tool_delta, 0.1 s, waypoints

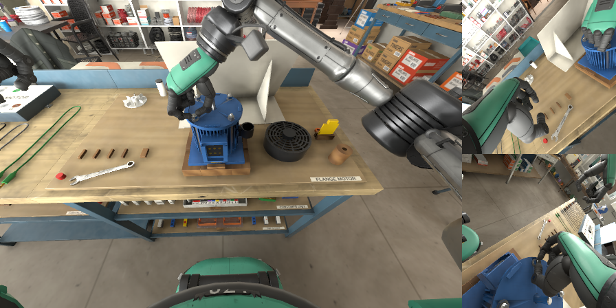R -85 227 291, -4 100 7, -93 -1 -36, 2, tips 17 35 106, 19 58 108, 6 45 63, -10 43 56, -22 42 51. L -337 135 220, 0 100 0, -15 0 -99, 11, tips 17 -28 107, 18 -66 108, 6 -43 74, -10 -40 66, -22 -39 59. Base. Head -2 43. Camera 410, 0 78 63, 100 0 0

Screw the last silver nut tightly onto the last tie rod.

R501500503501508502499t501507497i501492496m500500500r500499500l501499501 L500500500500500501501t500500500i500500500m500500500r500500500l501500498 B500500500
